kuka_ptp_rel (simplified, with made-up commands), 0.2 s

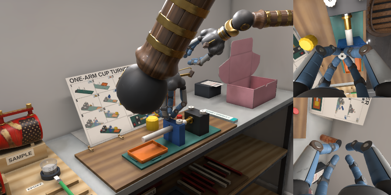R joints 82 57 -116 125 9 -48 91, 680 -240 291, 79 21 -57, 59 -51 63, 34, tips 0 -27 179, 26 0 178, 0 27 179, -26 0 178. L joints 42 30 -89 104 31 -103 87, 542 44 129, 1 0 -100, -83 -55 -1, 19, tips 0 19 177, 18 0 177, -1 -19 177, -20 0 177. Torso joints 564. Base. Camera -145 686 515, 74 -59 -32, -63 -77 -5

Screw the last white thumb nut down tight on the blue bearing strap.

R: PTP_REL {A1 0.01, A2 0.06, A3 0.04, A4 0.07, A5 0.08, A6 -0.02, A7 0.00}
R: GRIP(33.5)
L: PTP_REL {A1 -0.27, A2 5.77, A3 -4.51, A4 0.10, A5 5.66, A6 3.40, A7 -18.59}
L: GRIP(4.0)
